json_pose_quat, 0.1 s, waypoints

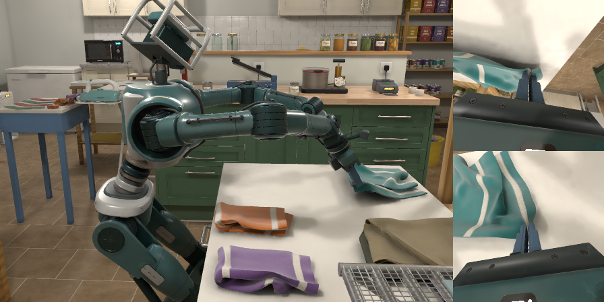R 637 -132 865, 53 3 -85, 7 -100 1, 4. L 662 152 867, 52 -8 -85, 16 99 0, 4. Base. Camera 208 -1318 1312, 2 96 -28, 100 -2 0
{"right": {"position": [0.637, -0.132, 0.865], "rotation": [0.006, -0.961, -0.037, -0.274], "gripper": 0.004}, "left": {"position": [0.662, 0.152, 0.867], "rotation": [0.272, 0.078, 0.959, -0.022], "gripper": 0.004}, "base": [0.000, 0.000, 0.000]}

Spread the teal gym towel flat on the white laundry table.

{"right": {"position": [0.647, -0.132, 0.905], "rotation": [0.007, -0.961, -0.042, -0.274], "gripper": 0.000}, "left": {"position": [0.672, 0.151, 0.907], "rotation": [0.273, 0.050, 0.961, -0.015], "gripper": 0.002}}
